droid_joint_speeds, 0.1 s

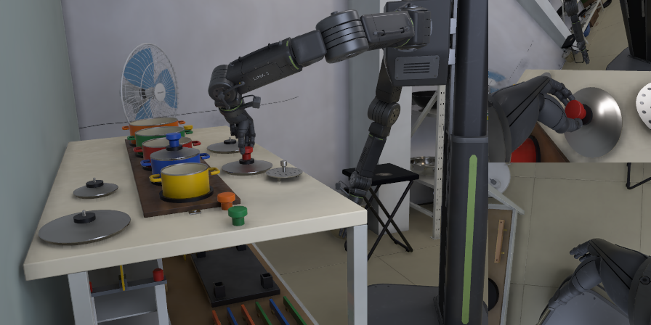R joints 7 23 -59 26 132 -11 28, 276 -276 441, 27 72 -64, 10 -68 -73, 81, tips 13 -10 103, 18 89 104, 3 90 105, -11 90 102, -24 88 86. L joints 90 65 -109 77 133 -71 -96, 486 351 909, 0 0 -100, 8 100 0, 32, tips 12 -15 104, 20 -60 105, 4 -59 104, -8 -35 47, -18 -35 43. Torso joints 728. Base. Camera 172 1572 1177, 25 -94 -24, -97 -24 -6

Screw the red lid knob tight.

[0.01, -0.04, 0.08, -0.08, 0.01, -0.04, -0.09, 0.00, 0.000, 0.000, 0.000, 0.000, 0.000, 0.000, 0.000, 0.000, 0.000, 0.000, 0.000, 0.000, 0.000, 0.000, 0.000, 0.17, 0.50, -0.18, 0.82, -0.60, 1.24, 1.90, 0.54, 0.001, 0.018, -0.001, 0.000, -0.018, 0.000, 0.000, -0.025, 0.000, 0.001, 0.004, 0.011, -0.002, 0.001, 0.011, 0.002, 0.000, 0.000, 0.00]
